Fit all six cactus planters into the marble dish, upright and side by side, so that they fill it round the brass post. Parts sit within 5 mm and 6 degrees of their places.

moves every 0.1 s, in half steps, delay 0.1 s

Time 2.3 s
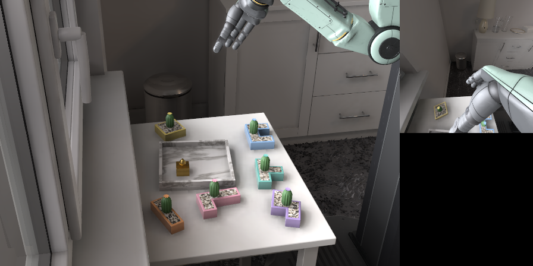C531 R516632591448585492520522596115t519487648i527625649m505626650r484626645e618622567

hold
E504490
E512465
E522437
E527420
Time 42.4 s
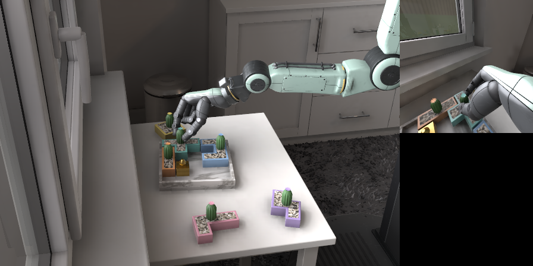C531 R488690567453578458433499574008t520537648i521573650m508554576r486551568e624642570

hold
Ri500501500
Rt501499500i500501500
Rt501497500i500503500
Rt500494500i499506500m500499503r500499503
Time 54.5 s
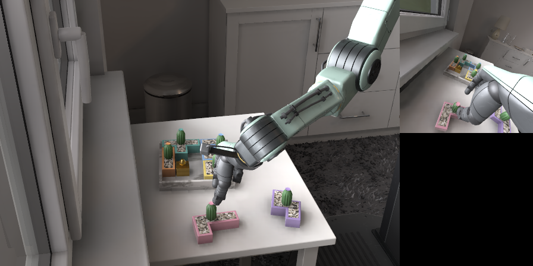C531 R509680490475597501501499600024t520526648i520586650m508553590r486548579e586618521

hold
hold
hold
R498506499
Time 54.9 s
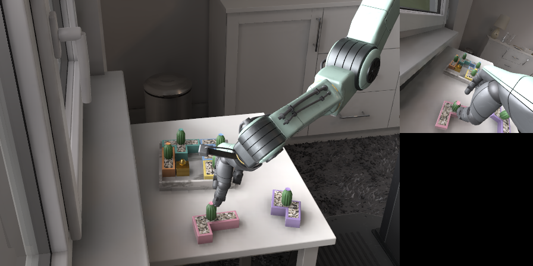C531 R509680490476597501502500600024t520526648i520586650m508553590r486548579e585617521

R496514499
R494526500498498499500
R492536500t500502501i500498500
R490538499t500503500i500495499m500500499
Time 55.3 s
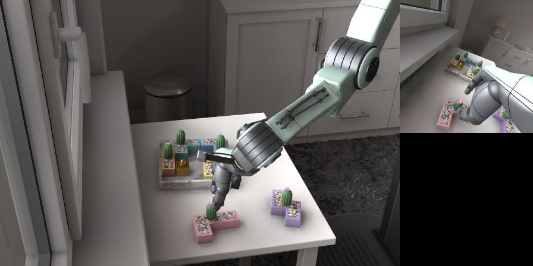C531 R508685490476597500501500600024t520526648i520586650m508553590r486548579e584616520

R490536497t500501500i500498500m500499500
R494528498t500501500m500500501
R496516499t500504499i500497499m500500499r500500499
R498508501t500501500i500498500m500501500r500500501
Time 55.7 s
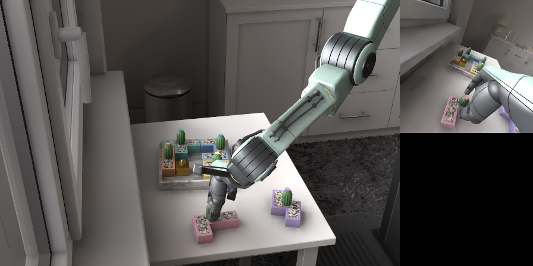C531 R506692489476597500501500600020t520528649i520584650m508552590r486548579e581612518

Rt500503500i501495500
R500500500t499503501m500500501r500500501
Rt500504500i501495500
Rt500504500i500496500
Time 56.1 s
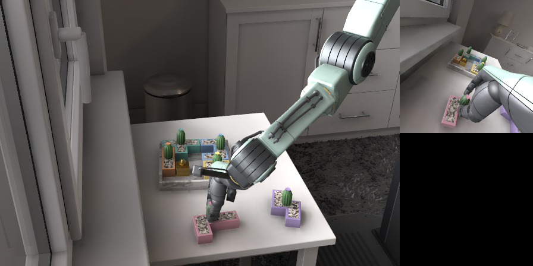C531 R506693489476597500501500600014t519532649i521579650m508552589r486548580e580611518

Rt500505500i500496500
R500500500i500495500
Rt500504500i499500500
Rt500502499i500498499
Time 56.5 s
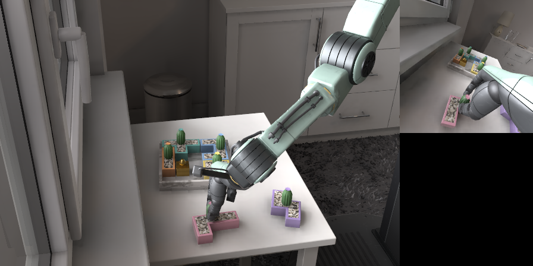C531 R506693489476597500501500600008t520536649i521576650m508552590r486548580e580611518

Rt500505498i501495498m500500498r500500498
R500496500t501509497i502490497m500499496r500500496
R500490500t501510498
R500480500i501491498m500500496r500500496
R499460502500494500500t501509498m500500496r500500497
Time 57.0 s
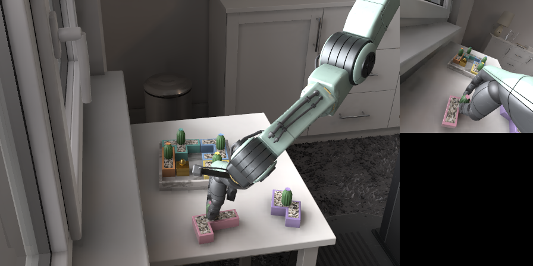C531 R506692489476597500501500600006t519538648i521574650m508552586r486549577e581612518

R498442506500488500500m500500496r500500497
R497436510499482502500m500500496r500501497
R497438512499476502500
R496442514500472500500m500500496r500501497
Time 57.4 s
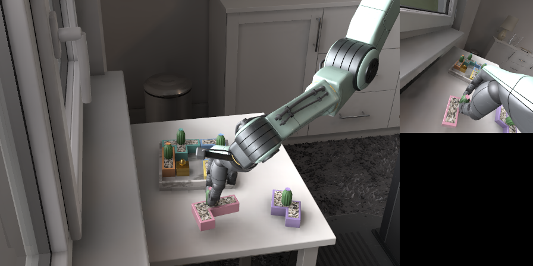C531 R506681490476597497492501600006t519538649i521574650m508552582r486549573e585618523

R493448517502466501500
R492454523502460501500m500501497r500501497
R491470527500456500500
R491486527499454502500
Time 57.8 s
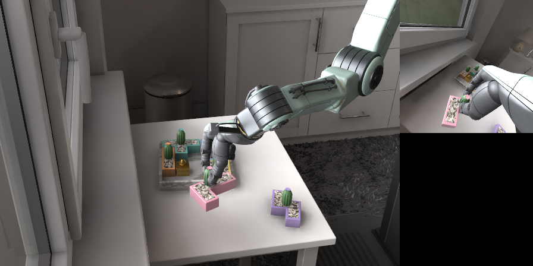C531 R505669494478597491467501594006t519538649i521574650m508552578r486550570e592626531

R491496525499454502500m500501499r500501499
R491500525499454502500
R491500525499454502500
R491500525499454502500
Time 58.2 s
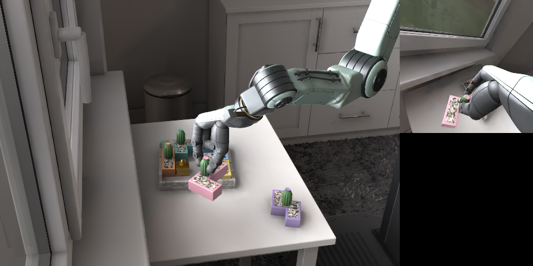C531 R503667499482597484435501576007t519538649i521574650m508554576r486551568e599633543

R489500524500454500500
R489500524500456500500
R492500523499456502500
R492498523499454502500
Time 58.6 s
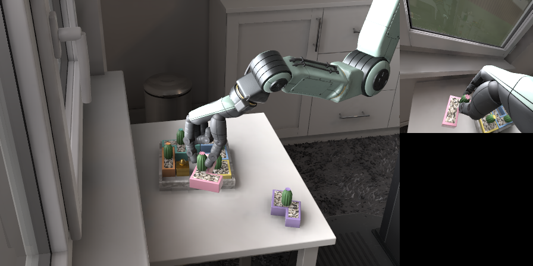C531 R501667504488597479415501553007t519538649i521574650m508554576r486551568e604637552

R491498525500454500500
R489498524500454500500
R489500524499454502500
R489500524498456501500
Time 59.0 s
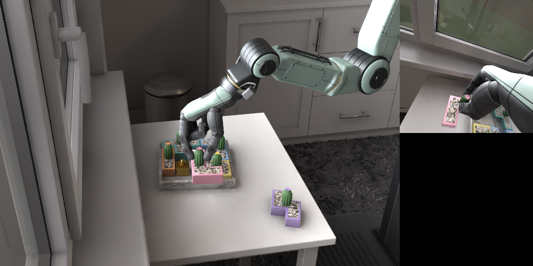C531 R499667509497597476401500515007t519538649i521574650m508554576r486551568e605638558

R489500524498456499500
R490498522500454500500
R490498522500454500500
R490500522500454500500
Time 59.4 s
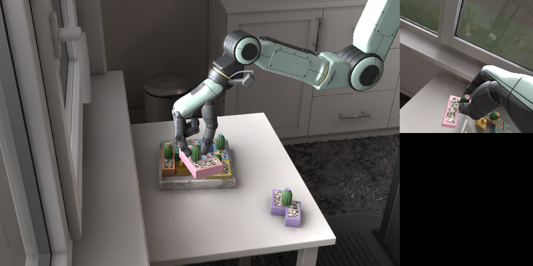C531 R497667514505597476402500480007t519538649i521574650m508554576r486551568e602638562

R490498522500454500500
R490498522500454500500
R490500522500454500500
R490500522500454500500
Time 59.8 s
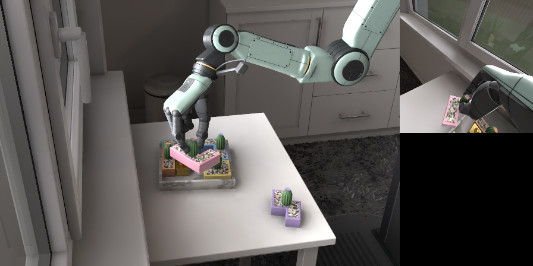C531 R495667519513597479415500447007t519538649i521574650m508554576r486551568e593635564

R490498522500454500500
R490498522500454500500
R490498522500456500500
R490498520500456500500
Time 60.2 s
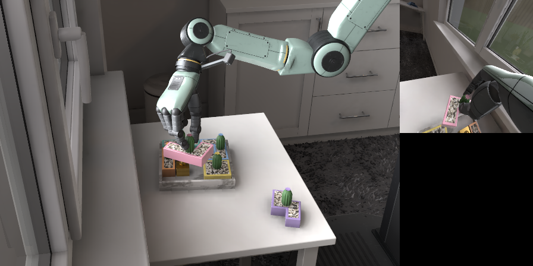C531 R493668524519597485440499420007t519538649i521574650m508554576r486551568e581629567

R493498519500454500500
R493498519500456500500
R494502515502464501500
R495508509502474501500
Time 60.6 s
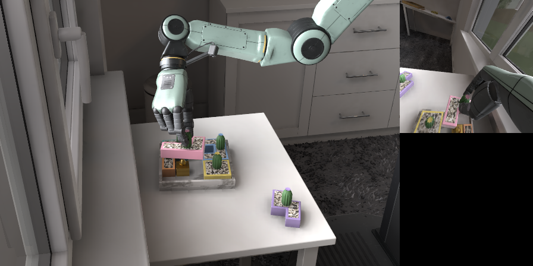C531 R492668529523597492471499404007t519538649i521574650m508554576r486551568e568621568

R499522504500486500500
R500538500500496500500
R500548500t502509497
R500548500
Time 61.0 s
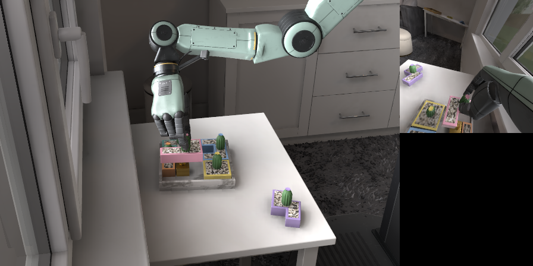C531 R491672530524597495483499401007t519538649i521574650m508554576r486551568e563617568

R500536500500500500500
R500518500
R500506500
hold
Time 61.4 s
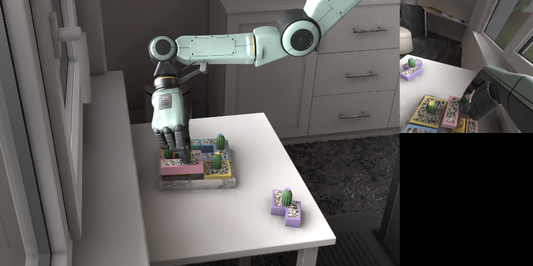C531 R491681530524597495483499401007t520538648i521574650m508554576r486551568e562616568

hold
hold
R502500501500502500500
R504502501500506500500
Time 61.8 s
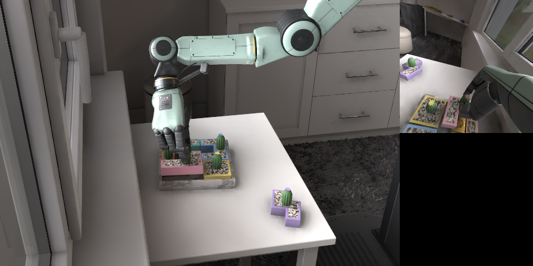C531 R491681530524597495483499401007t520538648i521574650m508554576r486551568e563616568

R504502501500506500500
R502504501
R500508500500502500500
R499512502
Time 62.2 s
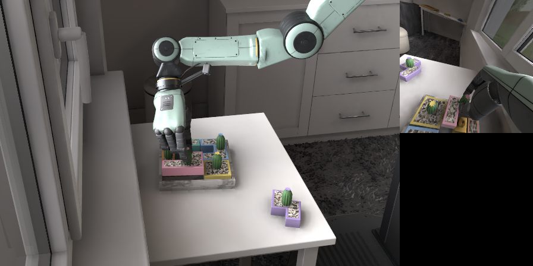C531 R492682530524597494480499402007t520538648i521574650m508554576r486551568e564618568

R501512504500498500500
R502512507499494502500
R500512506
R499512502
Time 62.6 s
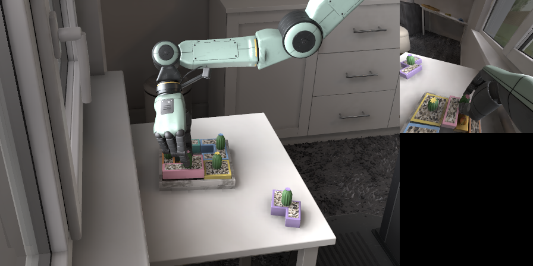C531 R492685531524597495481499402007t520538648i521574650m508554576r486551568e564617568

R501514498
R501516498500502500500
R500512500
R498506499
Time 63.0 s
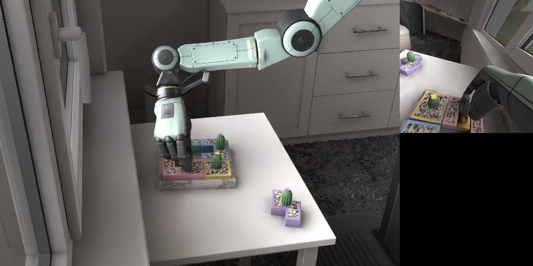C531 R492689531524597494481499402007t520538648i521575650m508554576r486551568e563617568

hold
hold
hold
R502502501t501504499i501495499
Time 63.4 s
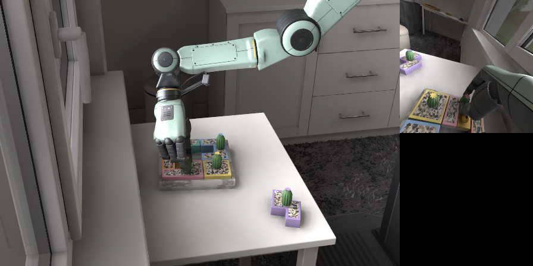C531 R492690531524597494481499402007t520538648i521574650m508554576r486551568e563616568

Rt501500500i500499500
Rt500499500i500501500
hold
Rt500499500i500501500
Ri500501500
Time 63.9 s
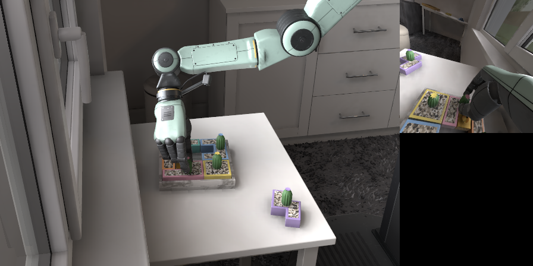C531 R492690531523597494481499402010t520536648i521576650m508554576r486551568e563616568

Rt500496500i499505500
Ri499504500
Rm500500502r500499503
Ri500501500m500501505r500499506
Rt500499500m500499505r500499506
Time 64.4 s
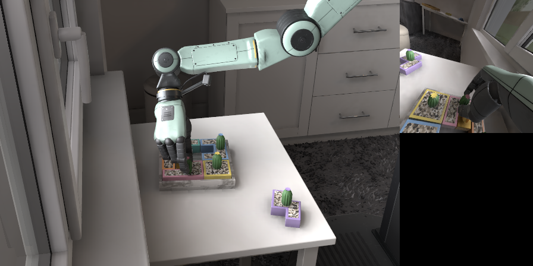C531 R492690531523597494481499402016t520532648i520580650m508554577r486551569e563616568

R500496500m500499508r500499507
R500488500m500499505r500499506
R502478499501502498500t500497501i500502500m499501504r500499505
R507462496501504496500t500494501i499506500m500500503
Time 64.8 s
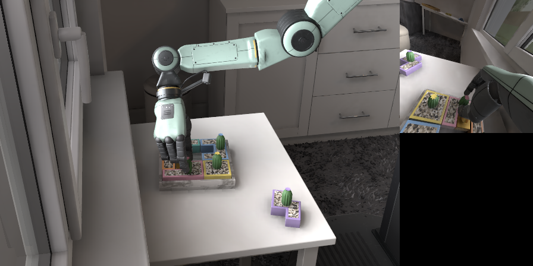C531 R492688531524597494481499402016t519531648i520581650m508553585r486549578e563617568

R519454493499506496500t500495500m500500503r500499501
R537464485496512491500
R556480476496518484500m500500502
R570492469495520482500t500499500
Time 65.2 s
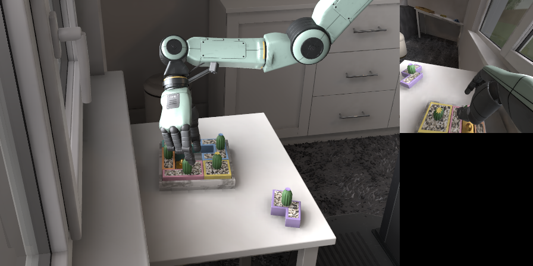C531 R498680529528596491473499404024t519526649i520587650m508553588r486548580e569622568

R582500464495520482500
R587504463495522482500
R587504463493522481500
R587502463490522483500
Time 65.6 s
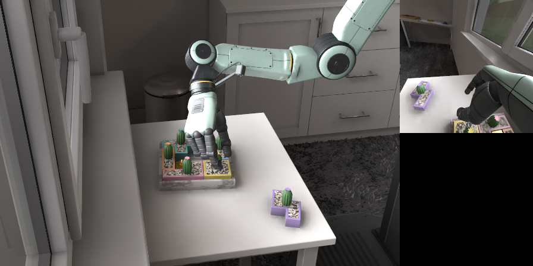C531 R516679520538591482458500409025t519526649i519587650m508553589r486548580e586632567

R586502465490522483500
R584502465490522483500
R579506468490520485500
R567512473489518487500
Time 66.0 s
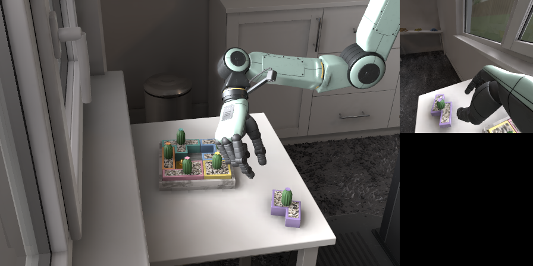C531 R535679512544584469443500418025t519525649i519587650m508553589r486548580e606639568

R549518480491516487500
R528518489494510492500
R513514497497504497500
R504508499
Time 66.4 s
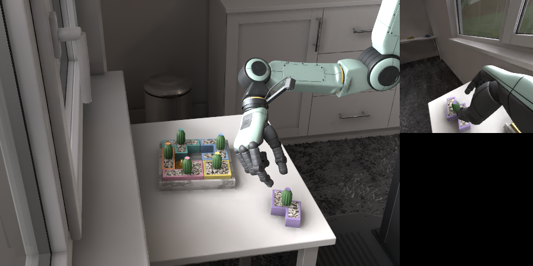C531 R545682508547579460435500424025t519525649i519587650m508553589r486548580e620641569

hold
hold
R502504499
R505510495
